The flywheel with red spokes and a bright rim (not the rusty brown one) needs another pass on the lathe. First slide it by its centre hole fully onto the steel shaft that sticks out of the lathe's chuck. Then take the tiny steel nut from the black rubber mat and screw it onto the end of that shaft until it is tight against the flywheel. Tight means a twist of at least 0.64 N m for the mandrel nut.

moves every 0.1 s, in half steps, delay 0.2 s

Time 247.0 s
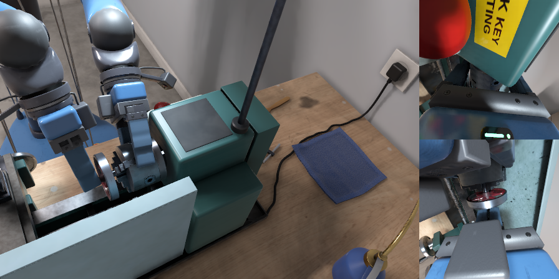C551 R471622319538585463543448426009e390583394 L489622329529556422529418451081e448600450

hold
R500500500500500500500
R500500500500500500513
hold
hold
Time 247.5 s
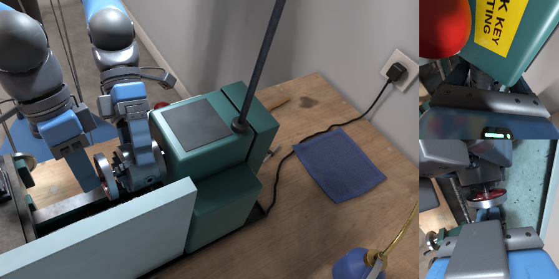C551 R471622319537587466544452424009e391581393 L489622329529556422529418451081e448600450

R500498500494500498500
R500498498486500494500
R500500498468504487500
R500500498448508481500
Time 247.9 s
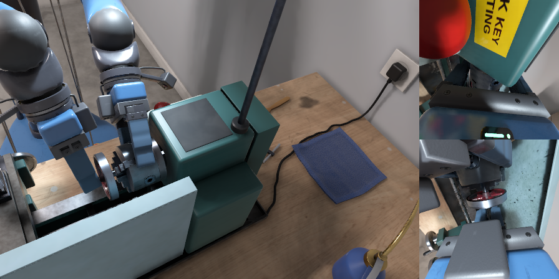C551 R471622319538585463543448426022e390584394 L489622329529556422529418451081e448600450

R500498500439510474500
R500494498439508470500
R498494498443508471500
R500496500453506475500
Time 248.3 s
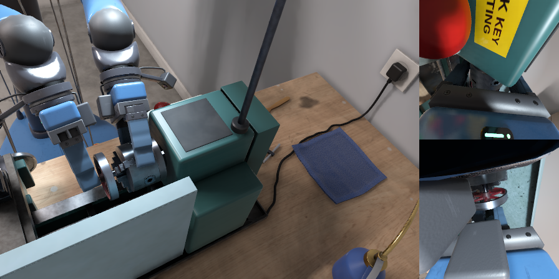C551 R471622318546558433529419449022e380597408 L489622329529556422529418451081e448600450

R502498502462502481500
R502500502472500485500
hold
R500498502496500498500
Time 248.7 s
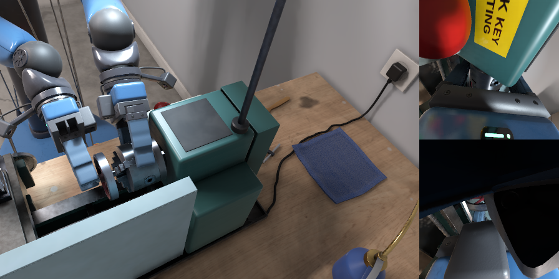C551 R471621318550525417513403478022e376601413 L489622329529556422529418451081e448600450

hold
hold
R500500498500500500478
R500500498502500500500
